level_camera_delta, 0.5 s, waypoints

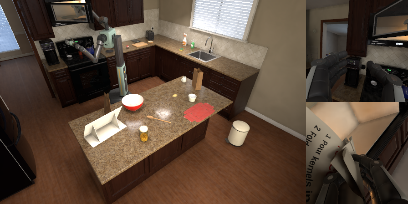R -1361 443 3505, -86 -33 38, -20 -47 -86, 0, tips 0 -7 143, 23 -4 145, 0 11 150, -23 -6 144. L -1326 836 2788, -79 -26 55, 58 -1 82, 46, tips 0 33 145, 23 -31 146, 0 -32 147, -23 -31 146. Base. Camera 2303, 0 59 81, 100 0 0

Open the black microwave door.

R347502579500487500500t500508496i500498499m500483493r500499499 L501499501500500500501t500500500i500499500m500500500r500500500 B500500500
